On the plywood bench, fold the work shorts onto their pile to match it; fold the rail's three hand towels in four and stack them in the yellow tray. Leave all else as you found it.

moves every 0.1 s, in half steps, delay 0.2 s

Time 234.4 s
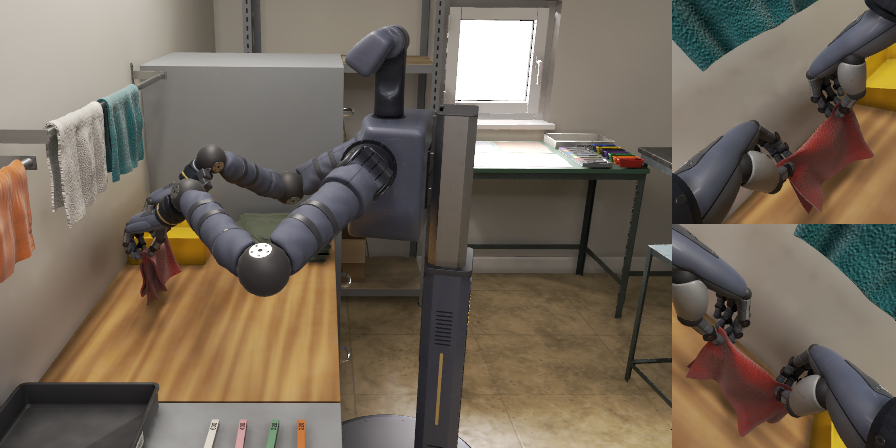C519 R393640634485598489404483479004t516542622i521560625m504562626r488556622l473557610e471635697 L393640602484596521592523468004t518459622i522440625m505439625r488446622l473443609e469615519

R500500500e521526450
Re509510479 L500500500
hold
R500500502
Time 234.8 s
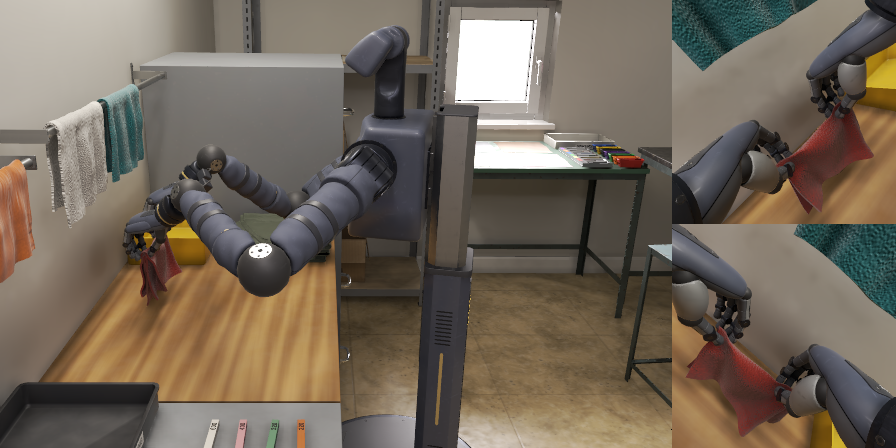C519 R393640634485598489404483479004t516542622i521560625m504562626r488556622l473557610e475641687 L393640602484596521592523468004t518459622i522440625m505439625r488446622l473443609e469615519

hold
hold
hold
hold
hold
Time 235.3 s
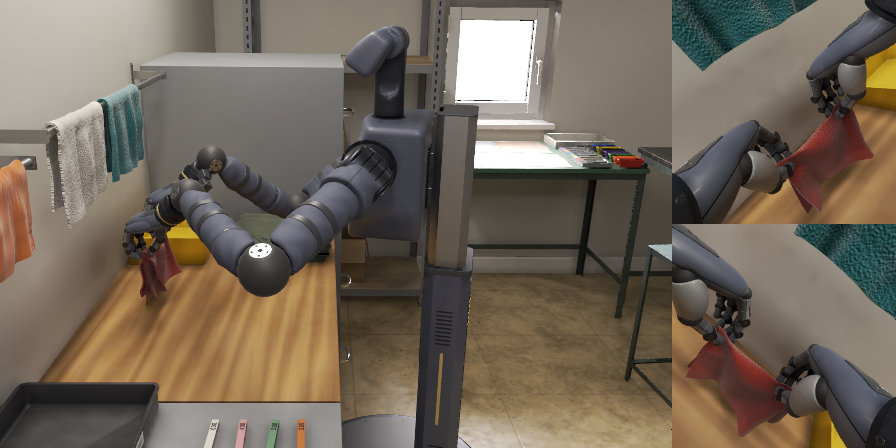C519 R393640634485598489404483479004t516542622i521560625m504562626r488556622l473557610e475641687 L393640602484596521592523468004t518459622i522440625m505439625r488446622l473443609e469615519

R504494515e495496520 L504494513500500502500
R506488529e492492543 L506488529
R509482548500502500500e489486567 L509482548499500504500
R512482560e489480581 L512480560499502506500
R513480566e492474588 L515480565499502506500
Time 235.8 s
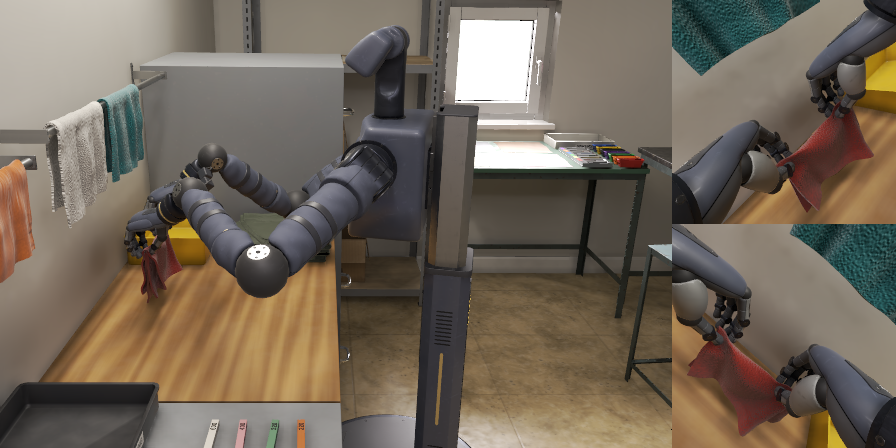C519 R394638638485598489404483480004t516542622i521560625m504562626r488556622l473557610e474639695 L394638606482596521592524468004t518459622i522440625m505439625r488446622l473443609e466617522

R513480564500502498500e496470586 L515478565501502506500
R515480565e500466585 L515480565501502506500
R515482565e507472578 L515484565499500506500
R513484564500502500500e513478568 L515484565499500506500
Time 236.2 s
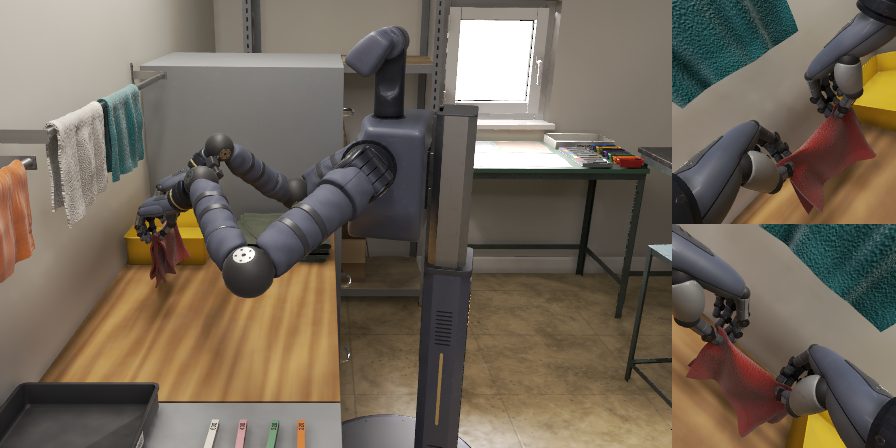C519 R396634651485598490403483481004t516542622i521560625m504562626r488556622l473557610e473633714 L397634620478595522590528467004t518458622i522440625m505439625r488446622l473443609e458621531

R513486564e516488557 L515486567499502504500
R515486565500502498500 L515486565501502504500
R515490565500502498500 L515490565501502506500
R515492565 L515490565499502506500e472506557
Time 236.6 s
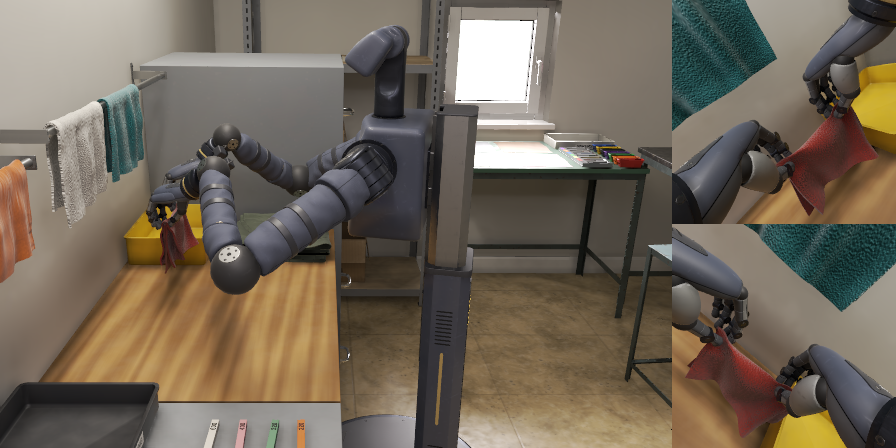C519 R399631663485598490403483482004t516542622i521560625m504562626r488556622l473557610e475631724 L399631632476595522589531466004t519458622i522440625m505439625r488446622l473443609e452624540

R515494567500502500500 L517494565499502506500e474504559
R515496565 L517496565499500506500e477508561
R515498565500502498500 L517498565499502506500i498516494e481508562
R517498567 L517498567e481504562
